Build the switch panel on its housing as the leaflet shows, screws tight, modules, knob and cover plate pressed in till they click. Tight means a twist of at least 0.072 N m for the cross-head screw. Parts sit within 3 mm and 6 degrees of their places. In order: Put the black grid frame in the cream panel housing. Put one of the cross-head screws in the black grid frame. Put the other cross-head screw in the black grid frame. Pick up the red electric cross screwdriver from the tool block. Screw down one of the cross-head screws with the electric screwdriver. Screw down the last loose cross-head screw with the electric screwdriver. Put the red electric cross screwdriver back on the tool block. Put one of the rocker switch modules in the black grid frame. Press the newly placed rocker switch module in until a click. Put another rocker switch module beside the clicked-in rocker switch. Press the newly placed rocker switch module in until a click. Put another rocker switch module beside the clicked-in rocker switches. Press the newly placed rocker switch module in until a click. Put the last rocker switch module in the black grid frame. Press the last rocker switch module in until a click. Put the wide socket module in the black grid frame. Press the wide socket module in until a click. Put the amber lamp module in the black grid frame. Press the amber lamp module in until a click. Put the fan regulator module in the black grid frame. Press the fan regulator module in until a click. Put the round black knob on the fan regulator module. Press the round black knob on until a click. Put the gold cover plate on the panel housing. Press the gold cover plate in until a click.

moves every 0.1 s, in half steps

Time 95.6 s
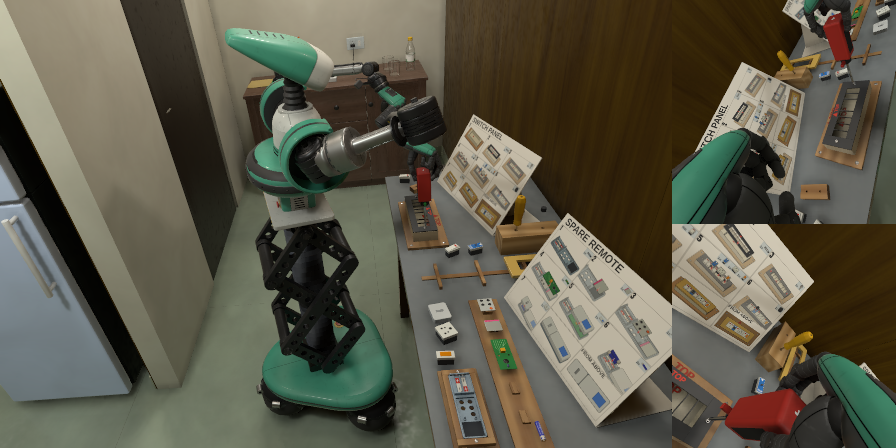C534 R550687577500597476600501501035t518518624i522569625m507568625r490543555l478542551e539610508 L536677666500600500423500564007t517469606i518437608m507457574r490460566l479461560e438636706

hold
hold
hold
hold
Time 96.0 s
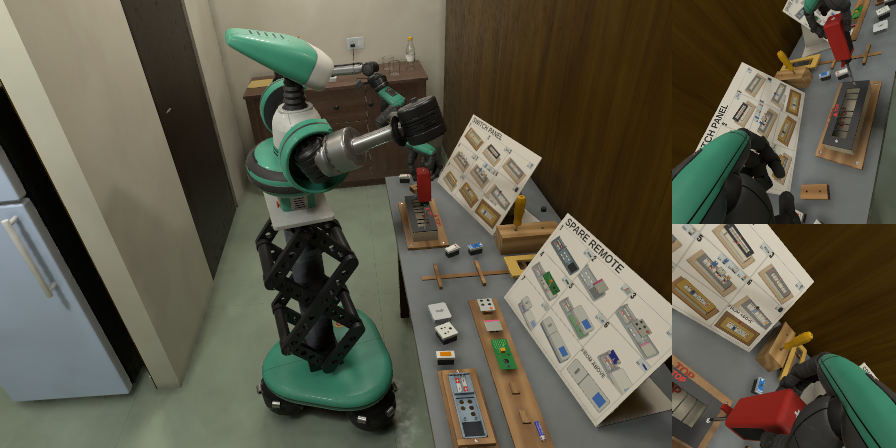C534 R550687577500597476600500501035t518518624i522569625m507568625r490543555l478542551e539610508 L536677666500600500423500564007t517469606i518437608m507457574r490460566l479461560e438636706

hold
hold
hold
hold
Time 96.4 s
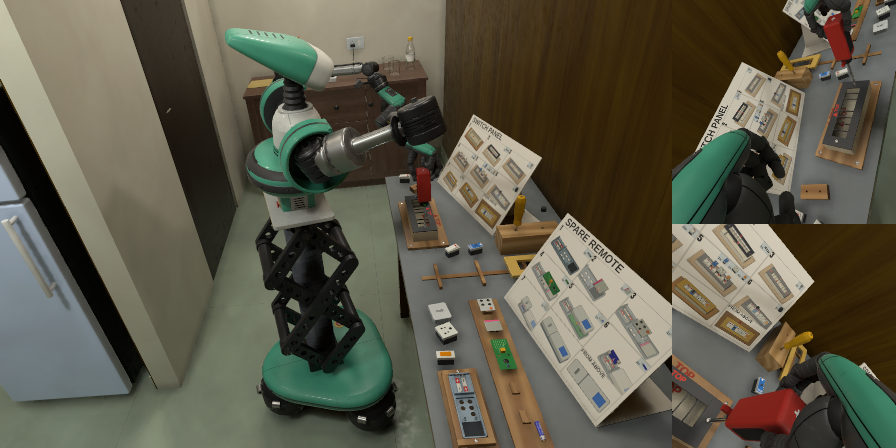C534 R550687577500597476600501501035t518518624i522569625m507568625r490543555l478542551e539610508 L536677666500600500423500564007t517469606i518437608m507457574r490460566l479461560e438636706

hold
hold
hold
Rt503536488
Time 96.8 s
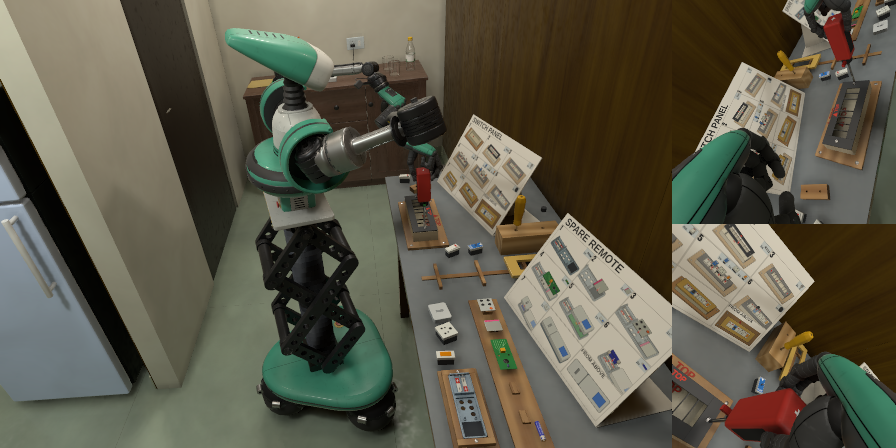C534 R550687577499597476600501501035t518518624i522569625m507568625r490543555l478542551e539610508 L536677666500600500423500564007t517469606i518437608m507457574r490460566l479461560e438636706

hold
hold
R500498500
R500494500
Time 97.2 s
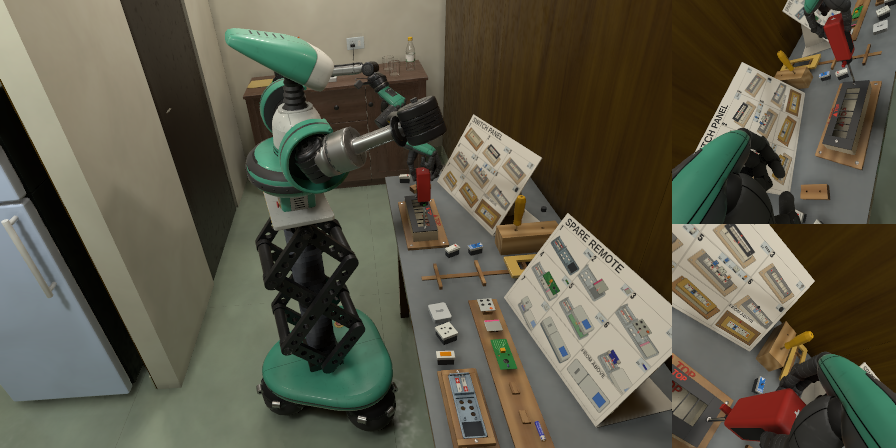C534 R550687577499597476600501501035t519518624i522569625m507568625r490543555l478542551e539610508 L536677666500600500423500564007t517469606i518437608m507457574r490460566l479461560e438636706

R500494500
R498494499
R499494497
R500496496
